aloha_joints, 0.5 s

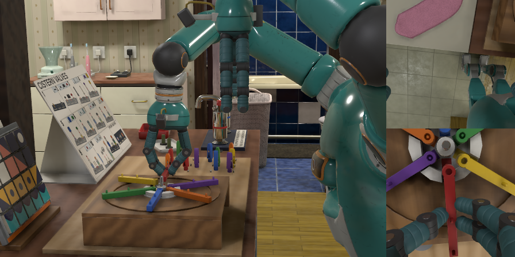R joints 144 52 -104 101 117 -74 74, 486 -54 112, 5 0 -100, 100 -7 5, 6, tips 0 -11 146, 12 12 147, -12 12 146. L joints 169 94 -97 108 -48 116 -35, 345 296 324, 0 0 -100, 0 -100 0, 126, tips 0 75 145, 12 -74 147, -12 -74 147. Torso joints 392. Base. Camera 353 1223 466, 6 -98 -20, -100 -6 -2
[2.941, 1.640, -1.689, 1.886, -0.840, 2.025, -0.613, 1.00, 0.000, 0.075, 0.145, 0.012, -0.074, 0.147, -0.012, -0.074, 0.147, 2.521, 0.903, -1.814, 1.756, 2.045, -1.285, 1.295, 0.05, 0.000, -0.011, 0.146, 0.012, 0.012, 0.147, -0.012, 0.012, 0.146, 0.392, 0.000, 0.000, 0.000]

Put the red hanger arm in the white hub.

[2.941, 1.640, -1.689, 1.886, -0.840, 2.025, -0.613, 1.00, 0.000, 0.075, 0.145, 0.012, -0.074, 0.147, -0.012, -0.074, 0.147, 2.519, 0.891, -1.815, 1.755, 2.043, -1.279, 1.320, 0.00, 0.000, 0.002, 0.139, 0.012, 0.002, 0.142, -0.012, 0.002, 0.142, 0.392, 0.000, 0.000, 0.000]
